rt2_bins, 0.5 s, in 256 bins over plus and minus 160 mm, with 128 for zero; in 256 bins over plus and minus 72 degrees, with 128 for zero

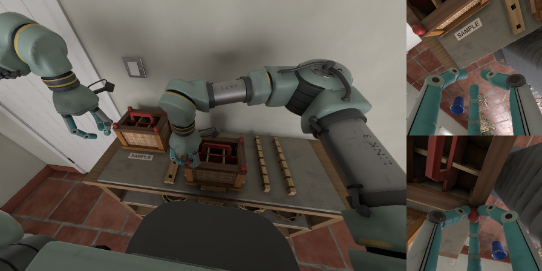R 362 99 169, 0 0 -100, -99 17 0, 16, tips 0 -16 146, 14 7 146, -15 9 146. L 373 384 264, 0 0 -100, 0 -100 0, 26, tips 0 21 147, 18 -11 147, -18 -10 147. Base. Camera 106 14 567, 69 9 -72, 13 -99 0

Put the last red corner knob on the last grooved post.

0 128 128 128 128 128 128 214 128 117 132 141 136 134 115 135 133 128 128 128 128 128 128 208 128 128 128 128 128 128 128 128 128 128 128 128
